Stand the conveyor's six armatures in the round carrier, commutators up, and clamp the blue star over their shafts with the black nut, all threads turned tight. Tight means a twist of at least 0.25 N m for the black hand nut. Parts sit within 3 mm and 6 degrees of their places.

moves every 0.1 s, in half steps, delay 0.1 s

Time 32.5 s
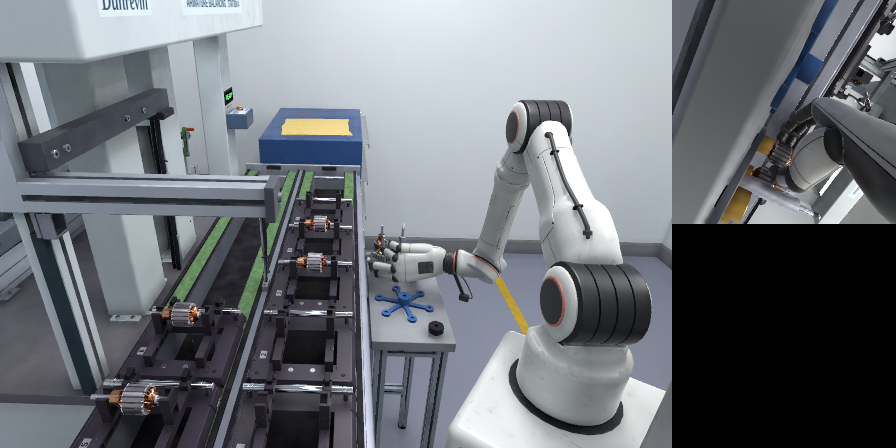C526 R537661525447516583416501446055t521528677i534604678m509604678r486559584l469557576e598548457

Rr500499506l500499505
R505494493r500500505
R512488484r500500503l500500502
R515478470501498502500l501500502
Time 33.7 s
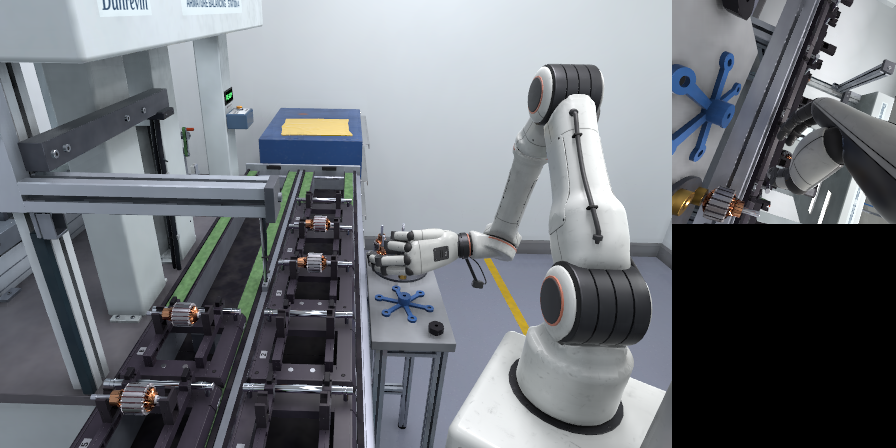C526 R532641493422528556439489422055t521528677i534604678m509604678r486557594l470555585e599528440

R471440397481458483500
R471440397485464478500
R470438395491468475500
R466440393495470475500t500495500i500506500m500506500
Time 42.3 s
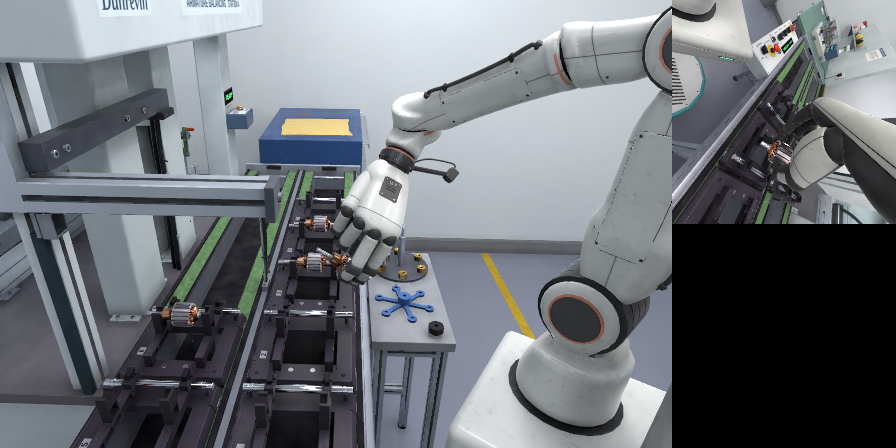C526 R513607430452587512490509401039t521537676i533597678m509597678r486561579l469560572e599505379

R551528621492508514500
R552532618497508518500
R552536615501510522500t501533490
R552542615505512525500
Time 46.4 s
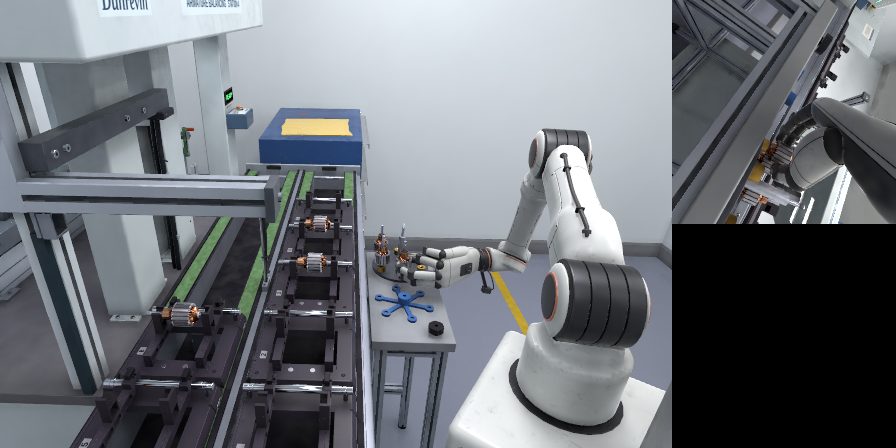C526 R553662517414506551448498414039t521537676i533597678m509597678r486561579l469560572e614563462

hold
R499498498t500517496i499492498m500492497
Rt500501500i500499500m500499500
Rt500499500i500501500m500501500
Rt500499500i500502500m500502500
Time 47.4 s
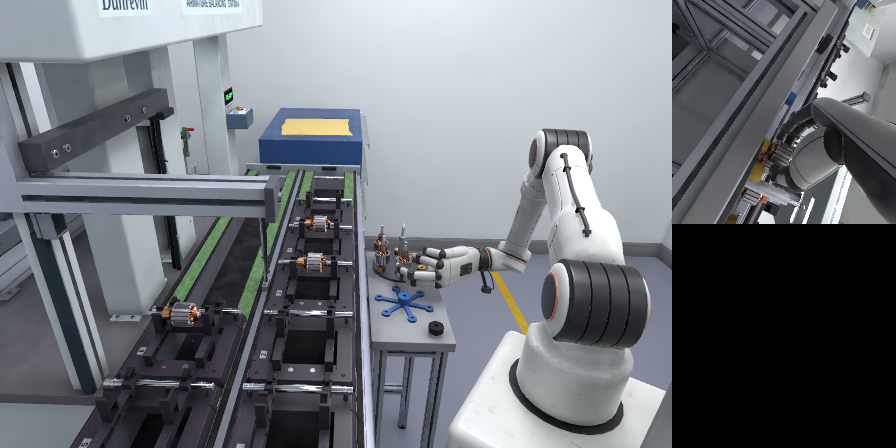C526 R553662517414507551448498414052t521530676i534603678m509603678r486560582l469558574e614563462

Rr500499506l500500505
R506494494r500500505l501499503
R516488488r500500503l501500502
R527478478r500500503l501500502
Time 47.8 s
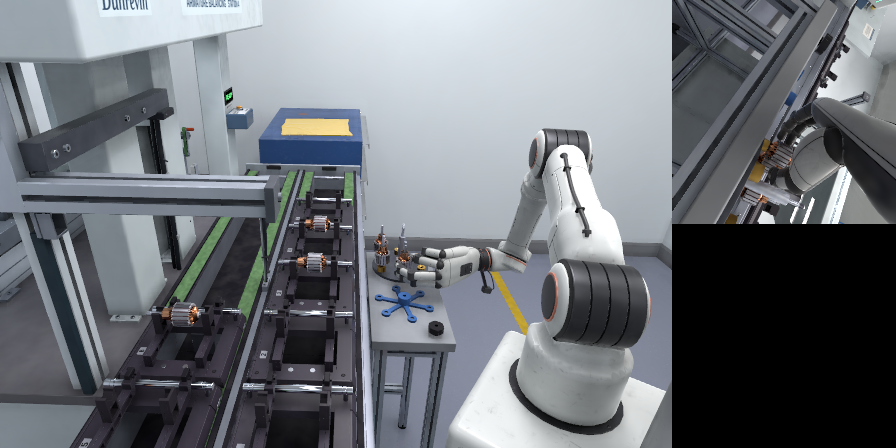C526 R554661516414507551448498414056t521528676i534605678m509605678r486558589l469556580e615562462

R533466469498496501500r500500503l500500502
R521454456497488502500r500499502l500500503
R499444443495476503500r500499502
R473438433492466502500
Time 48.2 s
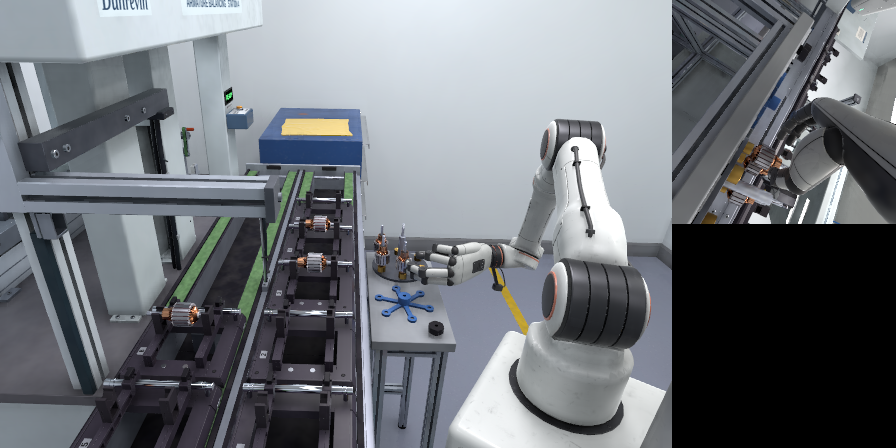C526 R559652506410507544456495410056t521528676i534605678m509605678r486557593l469556584e617554458

R451434427487456498500l501499501
R433430428486454487500
R419426431486458476500
R409424434487464466500
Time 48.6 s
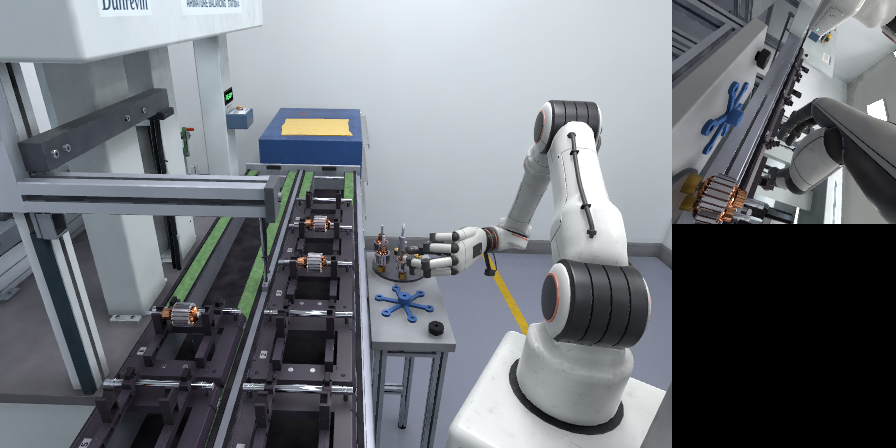C526 R548640492403516518480489403056t521528676i534605678m509605678r486557594l470555585e605541452

R406424436490472458500
R404426437494478453500
R405432435497482451500
R403434431499484450500t500495500i500505500m500505500
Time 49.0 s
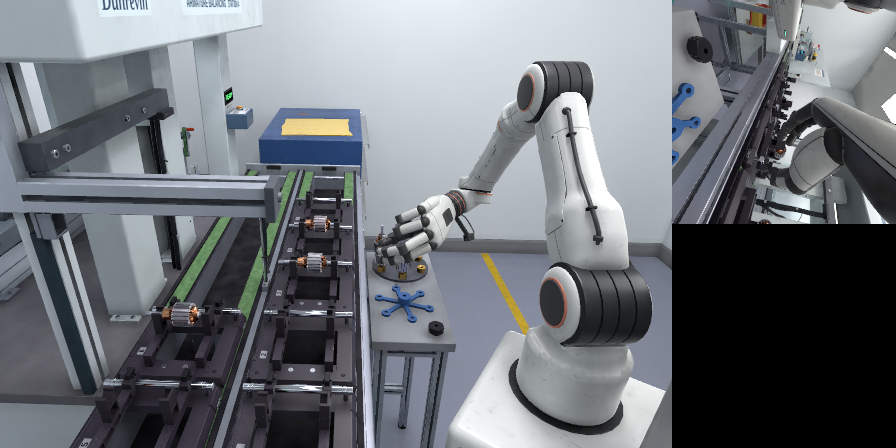C526 R528626478412548499494486401056t521528676i534605678m509605678r486557594l470555585e590523434

R401438428500488452500
R398440423501488453500
R398446418500488456500m500502500
R395450417499490459500
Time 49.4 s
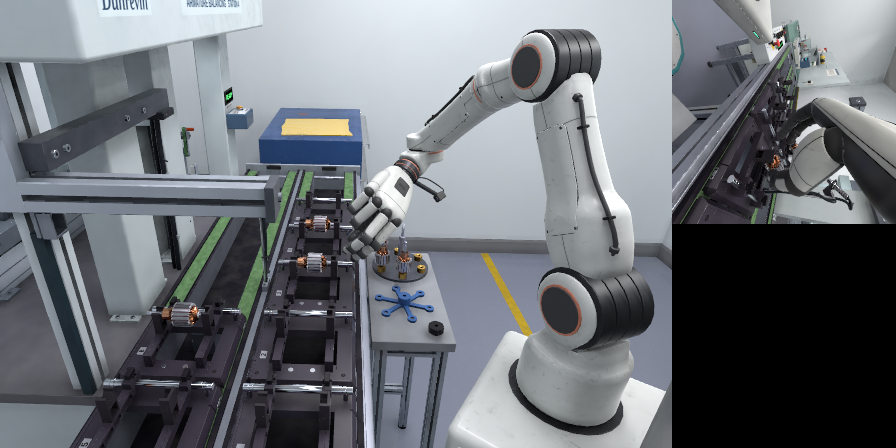C526 R506614460441580492498489401065t521523676i534610678m509610678r486557594l470555585e580514417

R396456419500492463500
R392462417497492467500
R391472415496494470500
R389482419496496472500
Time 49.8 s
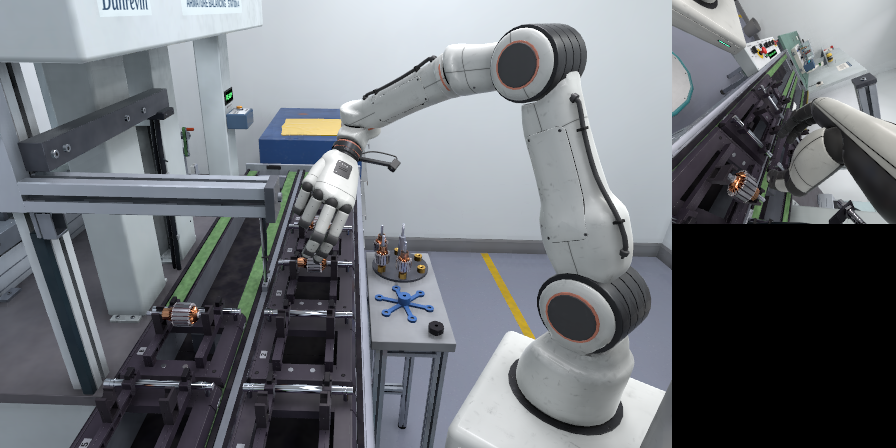C526 R484608443466593489501488401066t521523676i534610678m509610678r486557594l470555585e568516412

R385488423497496474500
R384494430502496476500
R385496437508498477500
R394498443511498480500
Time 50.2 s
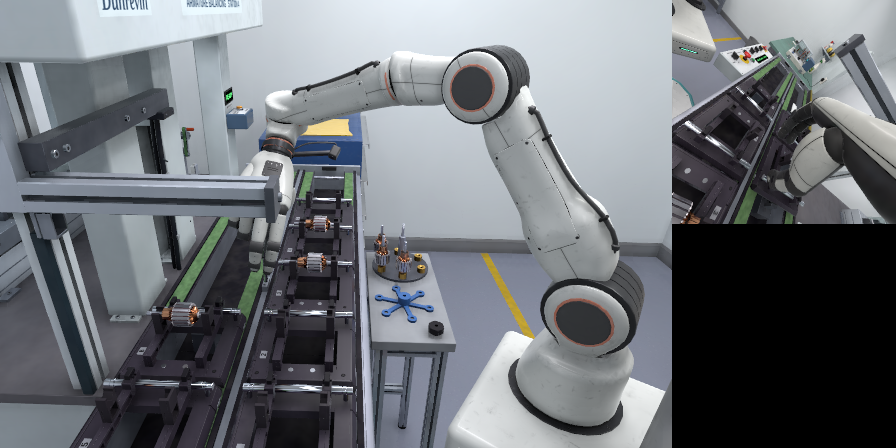C526 R461606429487599490501490400066t521523676i534610678m509610678r486557594l470555585e549526412

R403502447515500482500
R411506454517500486500
R421512455522502490500
R425518453525504491500
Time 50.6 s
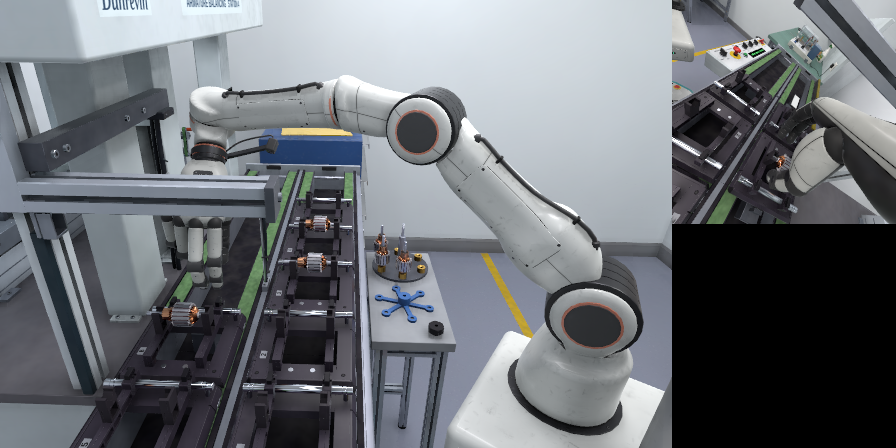C526 R443608420500600501501501400066t521523676i534610678m509610678r486557594l470555585e530543409

R440526460522506494500
R456534472517504497500
R476532486512502500500
R489526497506502503500
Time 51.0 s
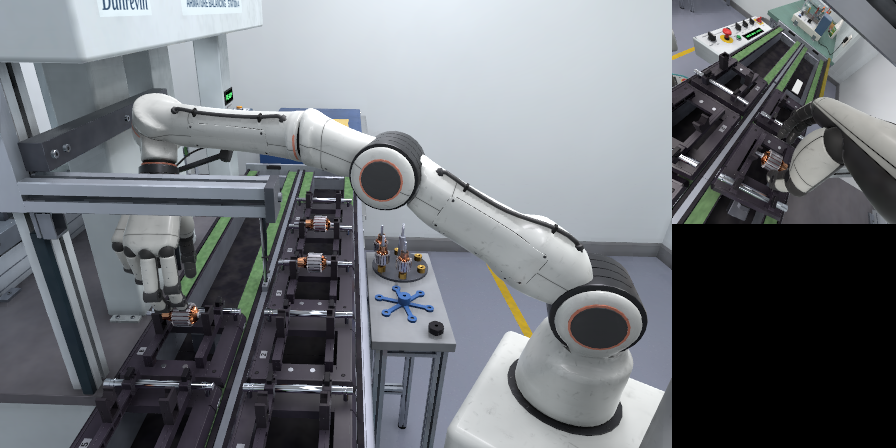C526 R432614414507599516499516401066t521523676i534610678m509610678r486557594l470555585e521555404

R499514503
R502504503
hold
hold
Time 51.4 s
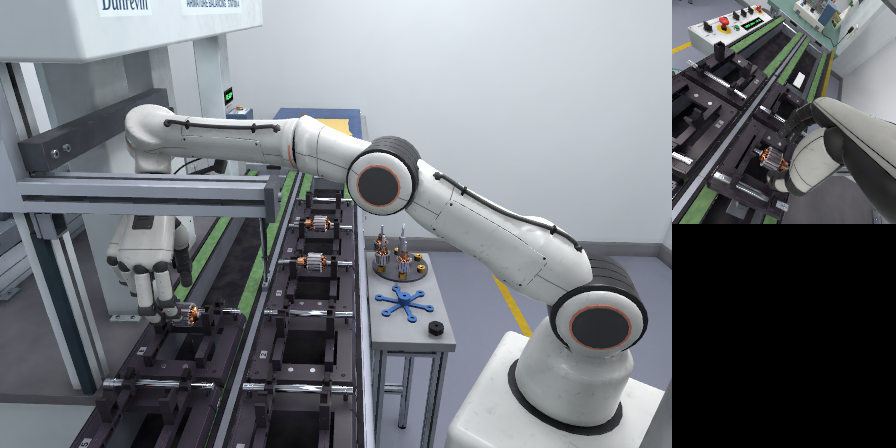C526 R431617414506598518497518402066t521523676i534610678m509610678r486557594l470555585e522553404

hold
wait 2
R505498501
hold
hold
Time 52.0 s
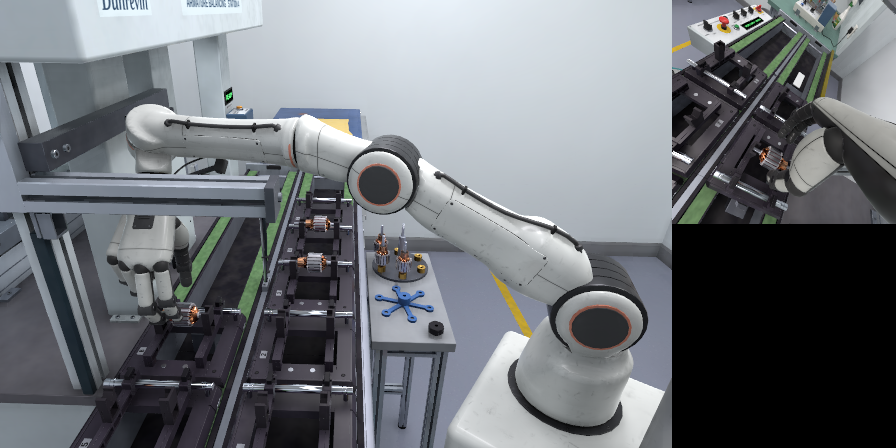C526 R431617414505598518498518402066t521523676i534610678m509610678r486557594l470555585e522553404

R504500502
R505510504
R506520506
R506530506
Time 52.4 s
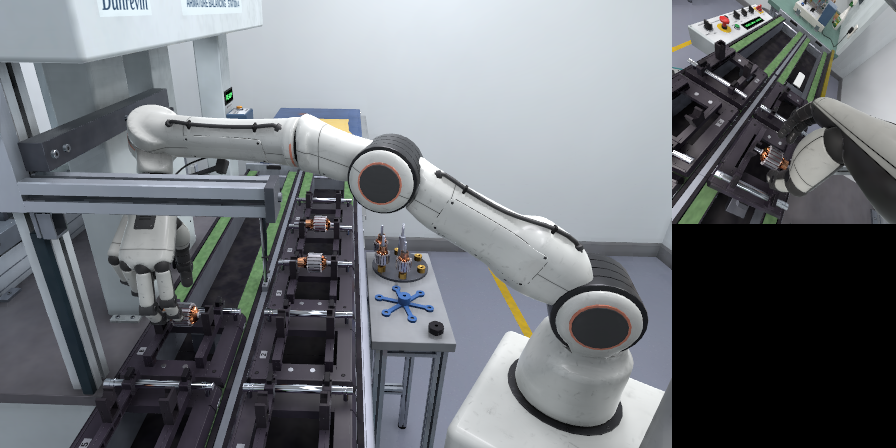C526 R432620415506598518498518402066t521523676i534610678m509610678r486557594l470555585e522553404

R504534507t500503500i500497500m500497500
R504532507t500509500i500492500m500491500
R503522505500500500500t500512500i500488500m500488500
R504510502t500511500i500488500m500487500
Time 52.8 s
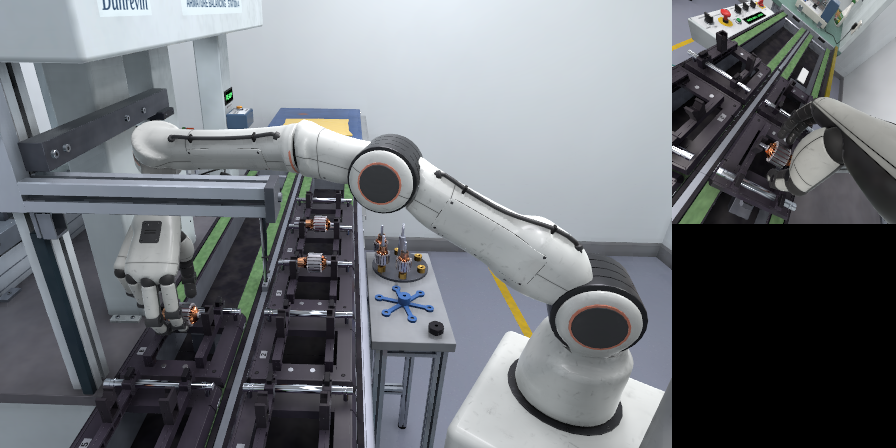C526 R432627416506598517498518402051t521530676i534602678m509602678r486557594l470555585e522553405

Rt500510500i500489500m500489500
Rt500499500i500499500m500498499
Rt501510497i499495498m500494496r500500497l500501498
R505496504t502524493i498489496m499488494r500500496l501500496
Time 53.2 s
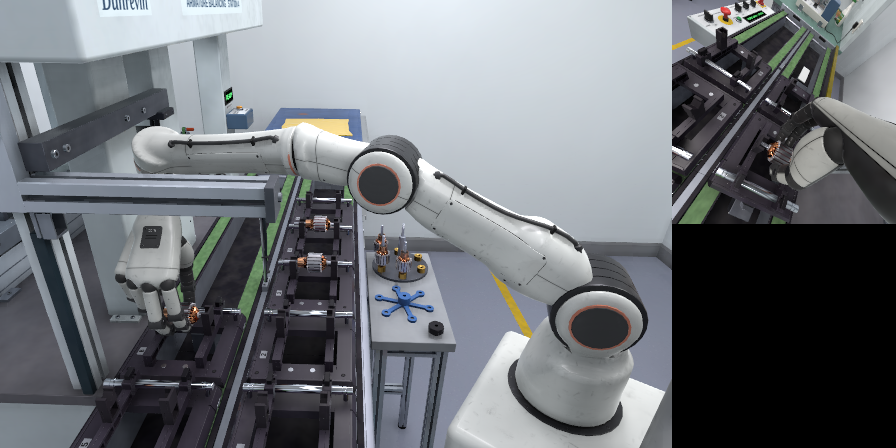C526 R432627415506598517498517402043t521535677i534598679m509599679r486557594l470555585e522553405

R505488504t503532490i498483495m499483493r500500496l501501496
R505474504498498501500r500500496l501501496
R506458506t503532490i498481495m499482494r500500496l501501496
R512446509496500505500r500501496
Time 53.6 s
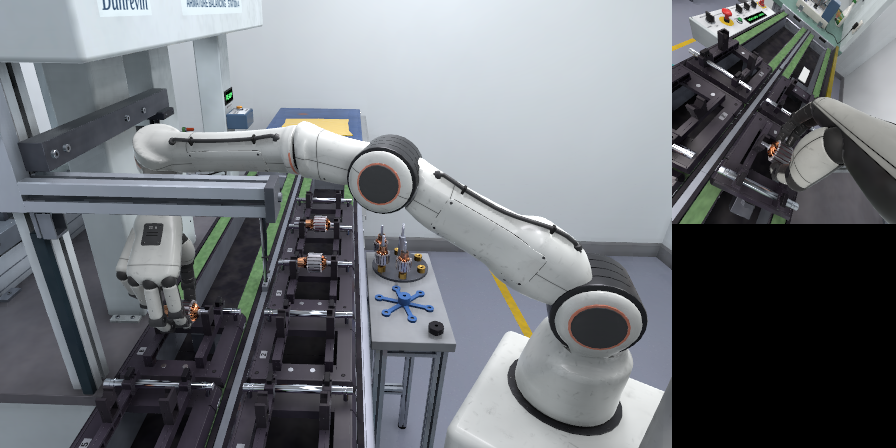C526 R432624416505598517498517401039t521537676i534598678m509598677r486557589l470557580e522553406

R529442518493500511500r500501496l500501497
R545442530488498516500r500501496l500501497
R562450540488498519500
R574460545487498521500r500501496l500501497
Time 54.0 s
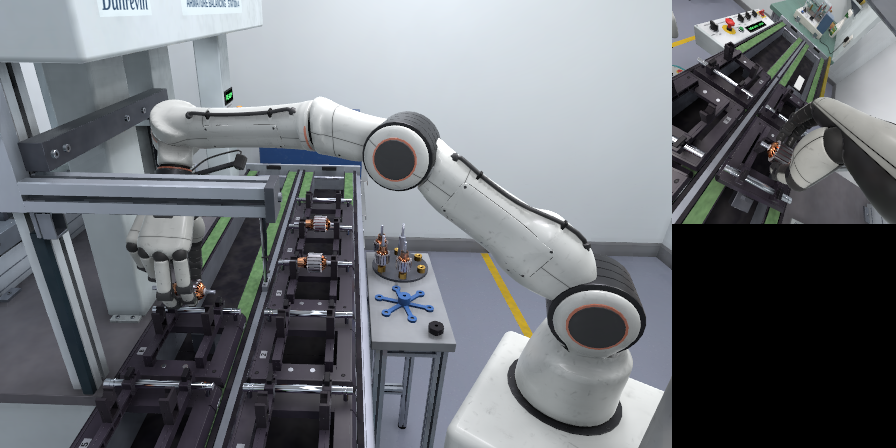C526 R438613421496599511498511401039t521537676i534597678m508597677r486558584l470558575e534538408

R590470552488498523500
R602478557491498524500
R613488564492498523500t503533489r499502498l500501499
R613492569491498521500
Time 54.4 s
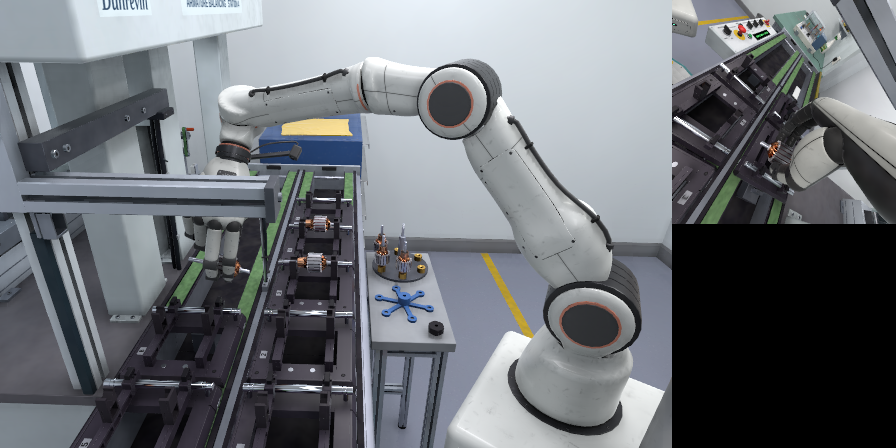C526 R457608431477597503498503400039t521537676i534597678m508597677r486558581l469559573e555521409

R610494575490498519500
R609496581489496518500
R603500584492496518500
R601502587495496519500
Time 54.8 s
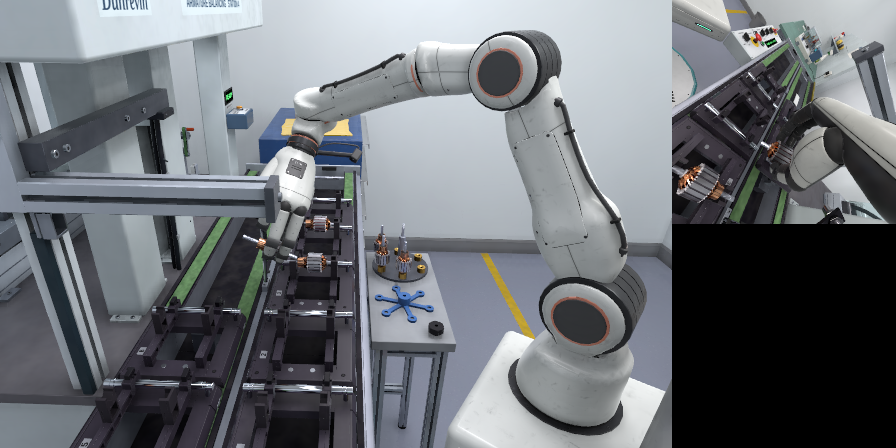C526 R482607449459591495500495400039t521537676i534597678m508597677r486560580l469560572e569516412

R600506586498498520500
R603512586500500521500
R601516583500502521500
R600520581502502520500
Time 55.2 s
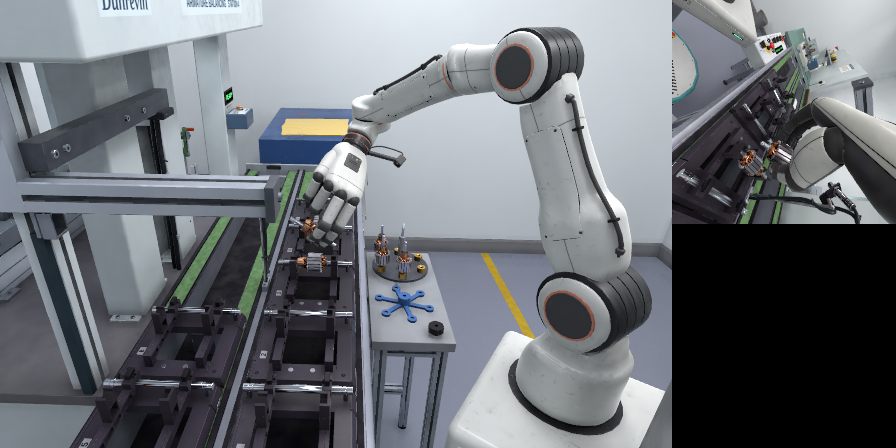C526 R502609467444582494501494400039t521537676i534597678m508597677r486560580l469560572e578516419

R600522581503504521500
R601520583500504523500
R600520581498504524500
R600520581497504527500
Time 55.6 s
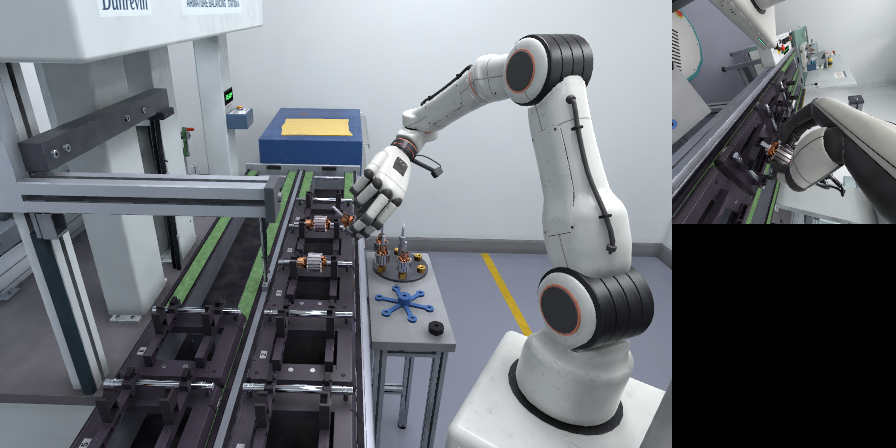C526 R523613485429570495500493400039t522537676i534597678m508597677r486560580l469560572e586521430

R600524581496504530500
R600530581497504532500
R596542579500506532500
R594552575504510535500t501533490i498483496m500484495r500501499
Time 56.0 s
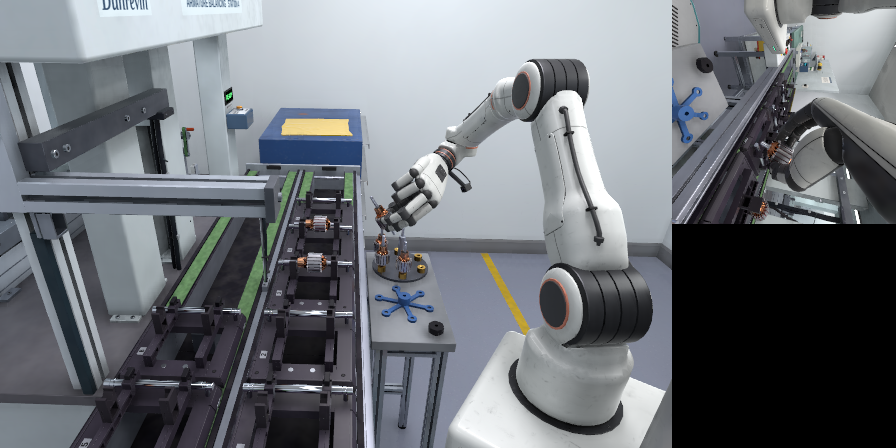C526 R541617500416553496499491400039t522537676i534597678m508597677r486560580l469560572e597534447

R588562569507512535500
R585572569509516536500
R574578561513520534500
R567582552514522533500
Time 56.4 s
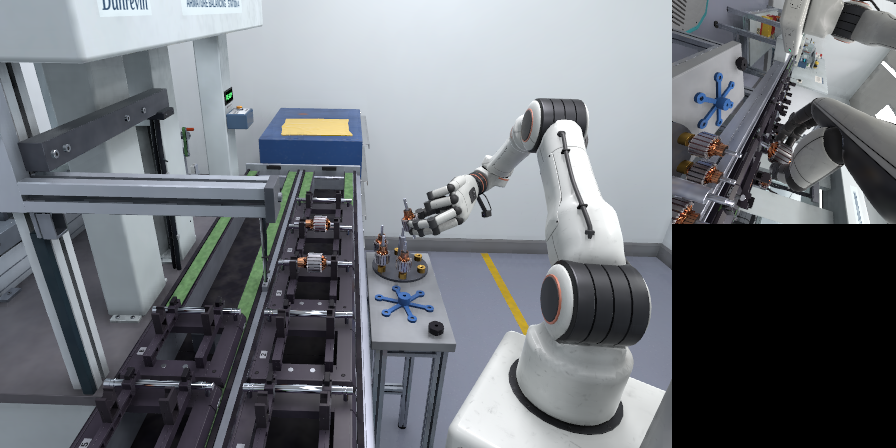C526 R559630515404529506492494401039t521537676i534597678m509597678r486561579l469560572e610555460

R553580541513522527500
R538580531509518520500
R521568520507514512500
R504558511504508507500
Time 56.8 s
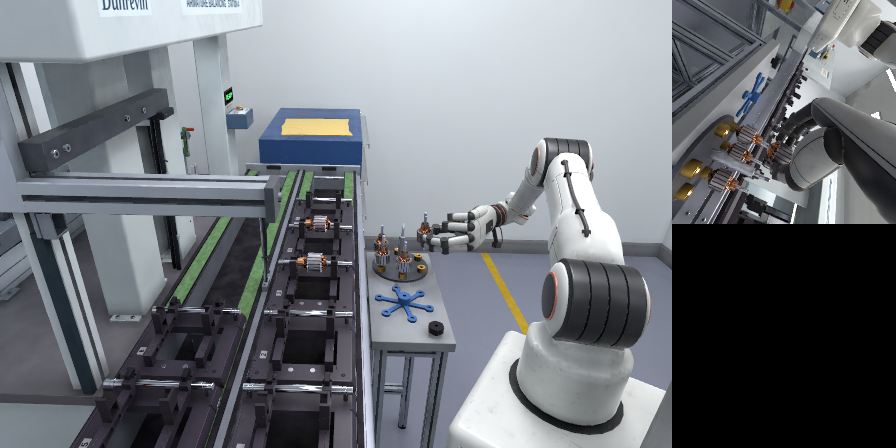C526 R570648524402507521479499402039t521537676i534597678m509597678r486561579l469560572e618574465

R497542506503506501500
R494530501
R496514500
R497506499
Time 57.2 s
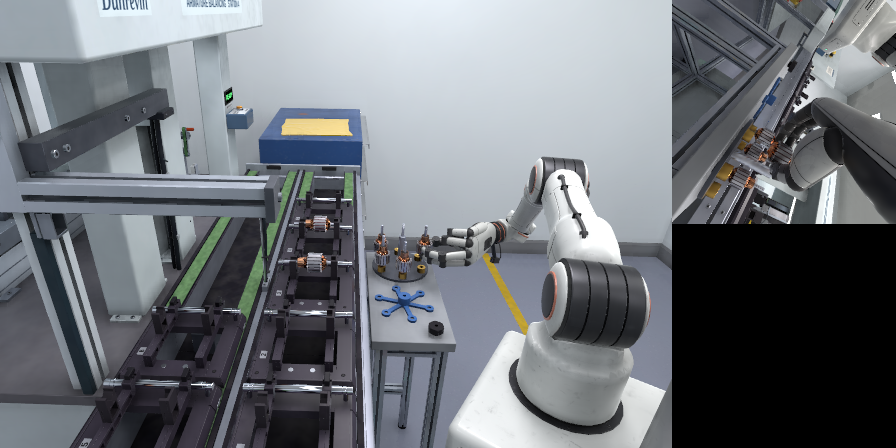C526 R569655526403506523477500403039t521537676i534597678m509597678r486561579l469560572e619579466

hold
hold
hold
R501498497
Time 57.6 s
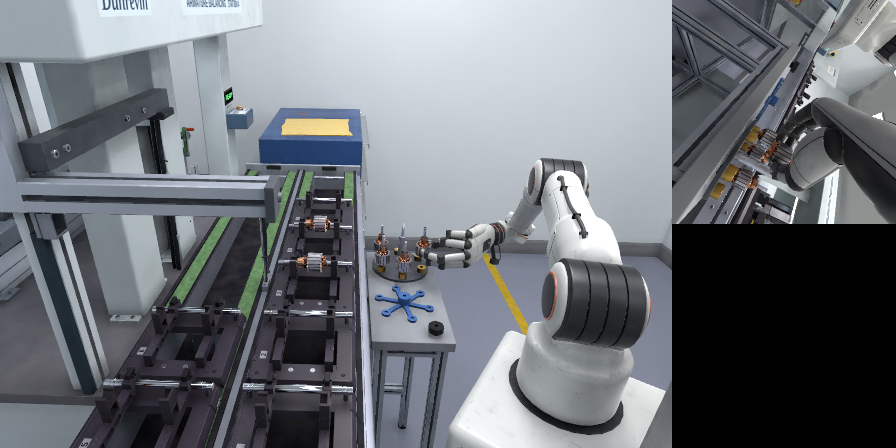C526 R569655526403507523477500403039t521537676i534597678m509597678r486561579l469560572e619579466

hold
R499498494
hold
hold
hold
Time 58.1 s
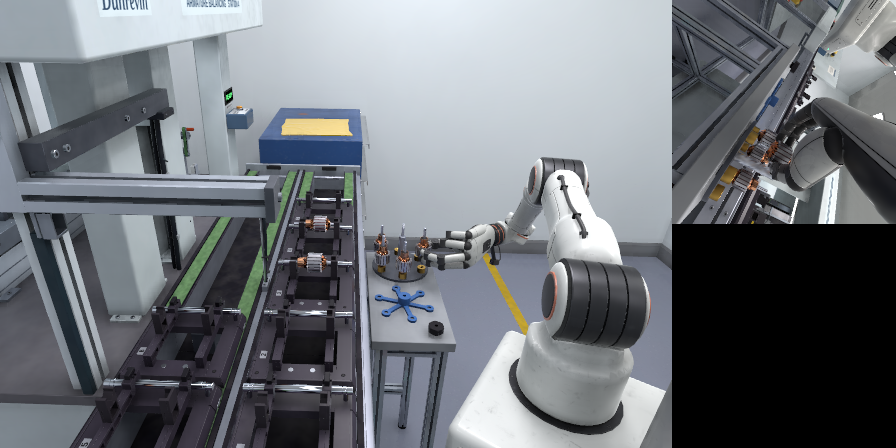C526 R569655525403507523477500403039t521537676i534597678m509597678r486561579l469560572e619579466

R499504498499500503500
R501512497500500504500
R501514497
R501510497501500502500
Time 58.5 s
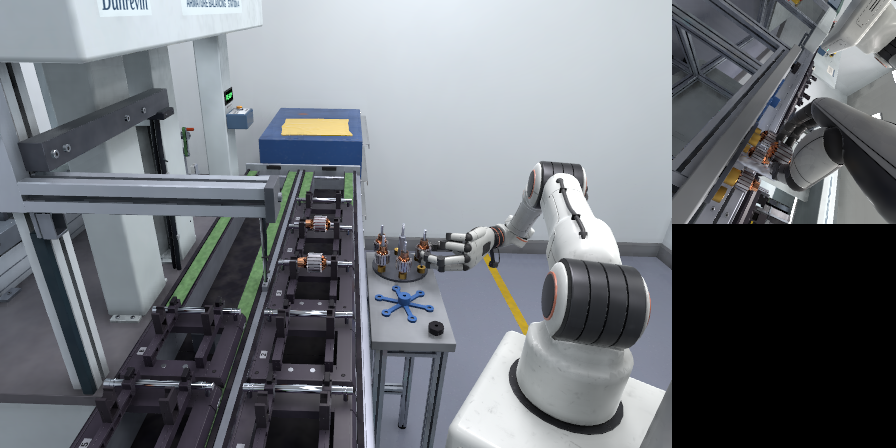C526 R569658525403505523477500403039t521537676i534597678m509597678r486561579l469560572e619582466

R499510498
R499512498
R499512498
R501512497
